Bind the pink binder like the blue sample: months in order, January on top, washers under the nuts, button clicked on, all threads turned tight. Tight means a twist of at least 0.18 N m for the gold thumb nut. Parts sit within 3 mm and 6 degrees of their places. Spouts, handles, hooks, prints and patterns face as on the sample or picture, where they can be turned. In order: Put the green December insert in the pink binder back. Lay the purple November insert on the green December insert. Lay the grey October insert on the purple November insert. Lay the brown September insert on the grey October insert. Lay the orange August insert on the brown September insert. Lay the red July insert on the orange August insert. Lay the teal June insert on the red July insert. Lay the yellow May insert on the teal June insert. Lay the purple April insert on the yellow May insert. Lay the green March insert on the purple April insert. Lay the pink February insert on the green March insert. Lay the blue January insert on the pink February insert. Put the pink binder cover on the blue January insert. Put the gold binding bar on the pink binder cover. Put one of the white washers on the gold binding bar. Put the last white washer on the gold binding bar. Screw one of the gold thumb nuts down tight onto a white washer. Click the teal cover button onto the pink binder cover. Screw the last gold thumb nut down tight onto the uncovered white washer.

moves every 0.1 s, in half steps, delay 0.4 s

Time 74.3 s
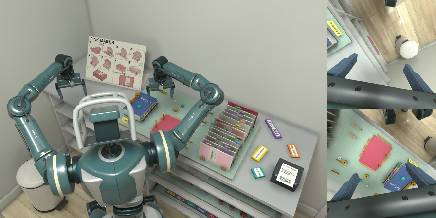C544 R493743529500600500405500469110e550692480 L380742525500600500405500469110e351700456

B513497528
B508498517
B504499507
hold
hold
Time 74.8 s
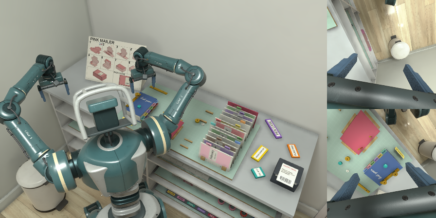C544 R472743545500600500411500454110e536692506 L361743524500600500411500455110e344700451

hold
hold
hold
hold
R500500500501502502500
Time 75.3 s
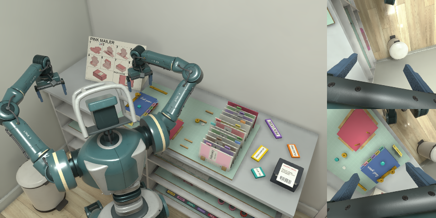C544 R471743547500600501412500453110e535692508 L360742523500600500411500454110e344700451

R501498502502504503500
R503496505503506505500
R504492507503510508500
R503490508504514509500
R504490509505518511500
R505488511505520516500
R506484513505522518500
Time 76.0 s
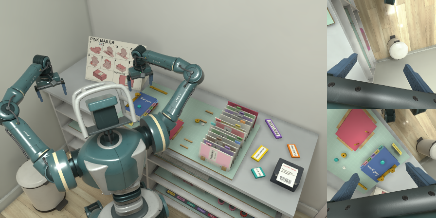C544 R471742547496600502410498457110e537693507 L360742523500600500411500454110e344700451

R506482513506526520500e528514481
R507482514505528523500e532516479
R505478516506530527500e535522480
R505476516505532530500e536528481
R504474517505532533500e537534483
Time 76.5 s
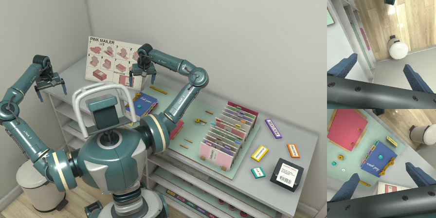C544 R473738550483598509404486475110e544696504 L360742523500600500411500453110e344700451

R504472517503534537500e538538485
R502468518501534538500e536542486
R501464516499534542500e534546487
R498462516496534545500e534552490
R495458515494532549500e532556494
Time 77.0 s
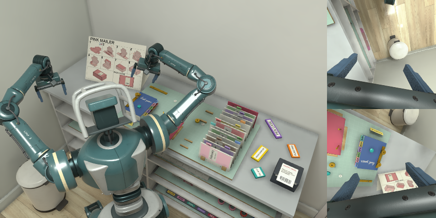C544 R474732555460589521409458502110e553704499 L360742523500600500411500454110e344700451

R493454514492530553500e527558497
R491450511487528557500
R487446509484524559500
R483442507483520561500e512568514
R478438507483516561500
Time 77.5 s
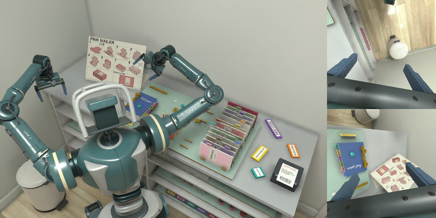C544 R473721559434567533439426529110e562717497 L360742523500600500411500454110e344700451

R477436515489512560500e498558526
R478446539504514553500e493550529
R482464560521516539500e491538523
R489482570535518525500e494524516
R492492568546520515500e497516509
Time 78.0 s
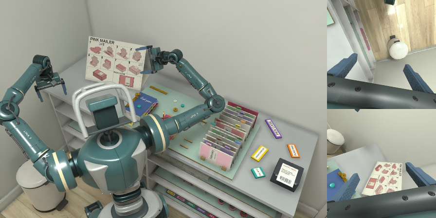C544 R469706561413529539492412548110e564734501 L360742523500600500411500453110e344700451

R492494558550520510500e496510508
R491494542552516509500e496508508
R489494527555512507500e496510508
R483498511557508506500
R480498494558504505500e496504508 Le501498502
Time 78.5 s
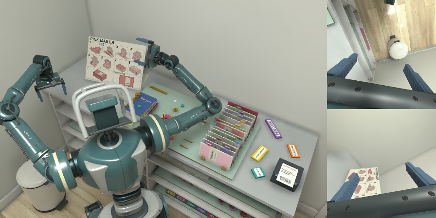C544 R465701578417494556519403517110e562741506 L360742523500600500411500454110e344700451

R476504475559500506500e499490503 Le502500499
R476504456561496505500e498494504
R469512432567490506500e493508512
R469506406569484510500e494504509 Le502500499
R482482375571478518500e497502509
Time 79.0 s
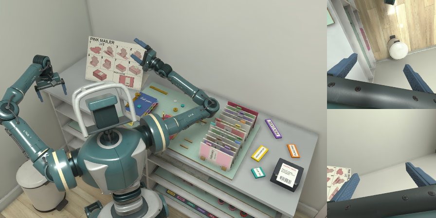C544 R461700579422462550524409467110e560743508 L360743523500600500411500454110e344699451

R500454337578472528500e499500506
R521446314579470536500e499500503
R546446304579468544500
R567462303577464548500
R584486308575462551500
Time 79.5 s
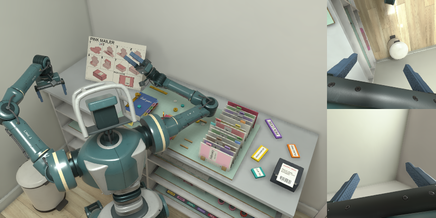C544 R456697551426433503543450425110e559744510 L360742523500600500411500453110e344699451

R599510320571460554500
R611530338567456554500
R620548359561452553500
R627564383559446552500
R633572408564440549500
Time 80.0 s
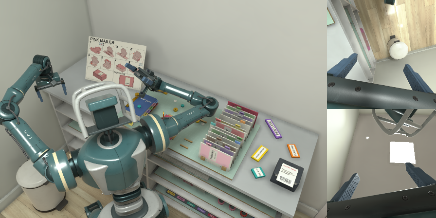C544 R474690501469430435571528435110e560743509 L360742523500600500411500454110e344699451

R625562435576438539500
R597532458586454522500e463506553
R570502471586478510500e454502561
R559484473577494504500e450492559
R562482471568502505500e450482552
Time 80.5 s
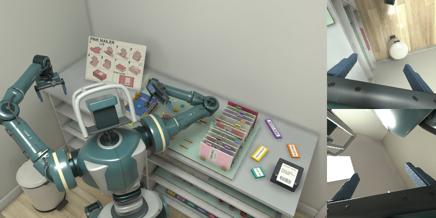C544 R507705472532479408562578504110e559743511 L360742523500600500411500454110e344699451

R567488470562506507500e450472545
R572496472557508510500e452466539
R576502474553508511500e453458534
R579510479548508511500e454454528
R581518485544508512500e455452522
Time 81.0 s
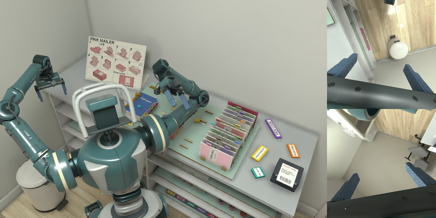C544 R525704465539545419555560559110e546740524 L360742523500600500411500454110e344699451

R581526492540506514500e458448516
R579530500536504515500e460450512
R575532508532504512500e461448506
R570534519531504511500e463448503
R564536525529504512500e466448499
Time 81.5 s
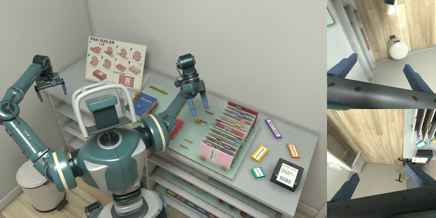C544 R546707460525580445554536576110e534727531 L360742523500600500411500453110e344699451

R559536531527502511500e468450495
R552532535525502510500e470452491
R545528540523502509500e473454489
R539526541522500507500e477458487
R535522542519500507500e478460485
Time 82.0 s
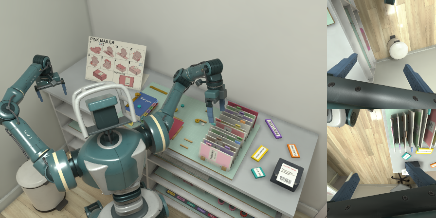C544 R563717465512594469553520582110e525714531 L360742523500600500411500454110e344699451

R528518542518500505500e481464486
R522514541515500505500e483466485
R517512537515500505500e486472485
R515508533512500504500e488474486
R511506528509500503500e490478488
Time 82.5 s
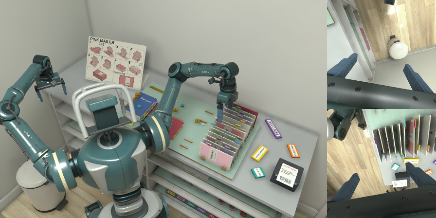C544 R573723476505599487553509584110e519703527 L360742523500600500411500454110e344699451

R509504525509500503500e491482489
R506502520508500502500e494488492
R504502514506500501500e496490493
R503500508
hold
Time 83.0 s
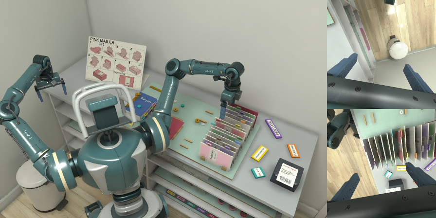C544 R577725485501600497553502585110e516696524 L360742523500600500411500454110e344699451

R500500500
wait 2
R501510502500500500460e494496499 L514502500502504499460
R502520503500500500460e489494498 L532504501503508498460
R504536509500500500460e487496502 L559506502506512498460
R506552513500500500460e491506508 L583510503509518496460
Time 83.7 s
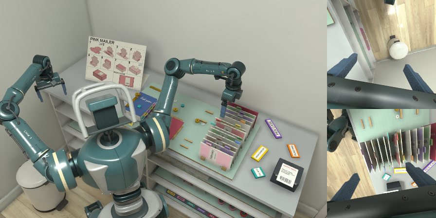C544 R577726487500600500553500585110e516695523 L360742523500600500411500453110e344699451

R509562513500500500460 L600514503511522495460
R509564513500500500460 L605516503510524493460
R507564514500500500460 L608520503510524493460
R506566513500500500460 L605526503512524492460
R507566510500500500460 L605530503513524494460
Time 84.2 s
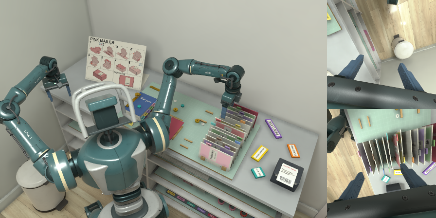C544 R578735489500600500553500585077e513696524 L374744524502600505407504464073e346698452

R507566510500500500464 L603530504513524494460e528500527
R507564510 L603532504513524494467e531502530
R504558509 L602534502510524493500e534506533
R502542506 L602536502510526493500e538510535
R502526503 L602538502513526494500e540512536
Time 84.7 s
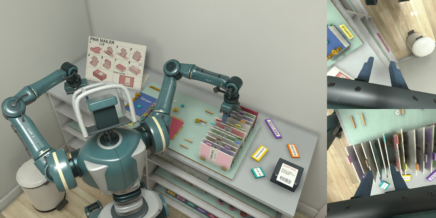C544 R580752492500600500553500585032e515702529 L402751525509599514402511486028e351699459

R501512502 L601540501513524494500e542514535
R500504500 L599540502512524492500e546516537
L599542502512526492500
L599544502512526492500
L595544502513522494500
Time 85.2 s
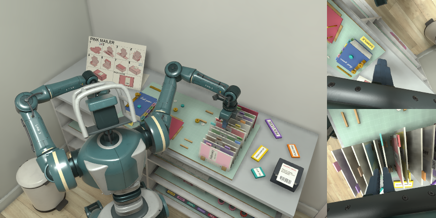C544 R581764494500600500553500585009e515706530 L429760526518596521402517510000e362701468

L585540502511520495500
L562530500507516496500
L539520501505510497500
L517508501
hold
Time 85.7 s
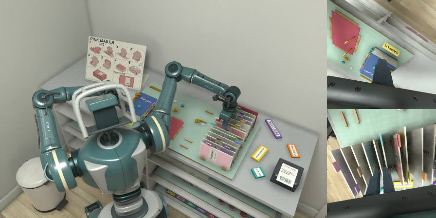C544 R581764494500600500553500585009e515705530 L455771527529592526408520533000e375707478

L500500500
hold
R500502500
R502514496
R504526492
